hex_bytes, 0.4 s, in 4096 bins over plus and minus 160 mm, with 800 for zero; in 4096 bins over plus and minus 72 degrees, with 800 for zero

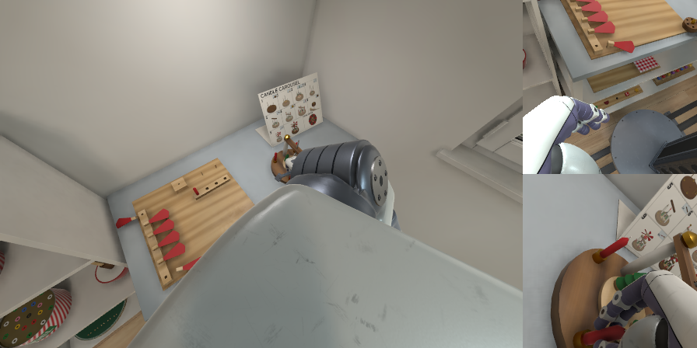R 147 689 485, 16 98 8, -30 -3 95, 7, tips 14 34 125, 24 56 126, 6 56 125, -10 42 60, -21 41 54. L -262 515 -301, 68 74 1, 41 -37 -83, 96, tips 15 12 123, 21 -106 124, 4 -106 125, -13 -107 122, -28 -104 102. Base. Head -58 55. Camera 1521, 0 82 57, 100 0 0

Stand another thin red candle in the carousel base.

800800800800800800B5480775C8098088BD7FC8018B480B8017EC8217FC7F2815800800800800800800000800800800800800800800800800800800800800800800800800800800800
